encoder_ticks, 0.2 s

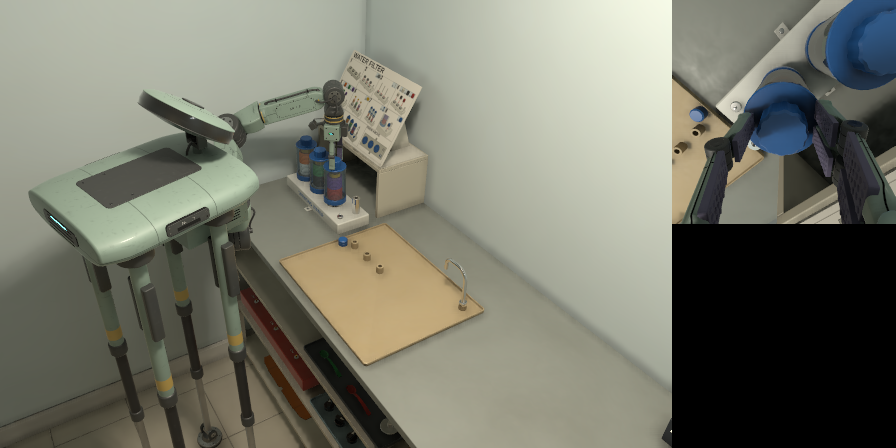R joints -56 118 74 89 -118 -105 17, 710 43 216, 0 0 -100, 84 54 0, 57. Torso joints 608. Base. Camera -617 -1264 1243, 59 57 -57, 70 -72 0
1407,3386,2885,3060,701,855,2240,57,608,0,0,2048

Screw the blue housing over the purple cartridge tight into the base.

1406,3390,2887,3061,698,857,1907,57,608,0,0,2048
